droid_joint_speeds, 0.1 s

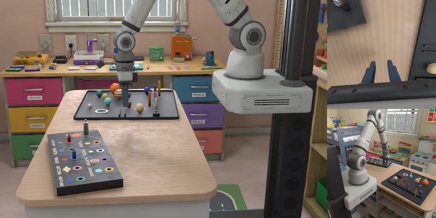R joints -12 36 115 1 29 7, 530 99 113, 0 1 -100, 8 -100 -1, 27. Torso joints 568. Base. Camera 527 1598 553, -9 -95 -30, -100 9 1

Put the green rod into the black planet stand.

[0.39, -0.21, 0.44, -0.11, -0.21, -0.24, 0.75, 0.000, 0.000, 0.000, 0.00]
